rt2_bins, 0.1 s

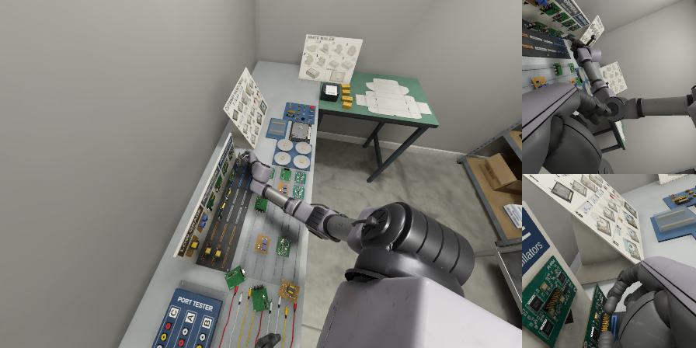R 601 -474 54, 78 22 -58, 21 -97 -10, 11, tips 15 28 109, 22 62 110, 5 45 63, -12 43 56, -28 40 51. L 65 53 235, -60 -77 22, -75 64 19, 96, tips 15 12 123, 26 -105 124, 5 -106 125, -16 -106 122, -40 -102 103. Base. Head -57 57. Camera 198 -59 805, 29 -46 -84, -84 -54 0

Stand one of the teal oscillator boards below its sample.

0 128 128 128 128 128 128 255 128 128 128 128 128 128 128 128 128 128 128 128 128 128 128 128 128 128 128 128 128 0 128 128 128 128 128 128 128 128 128 128 128 128 128 128 128 128 128 128 128 128
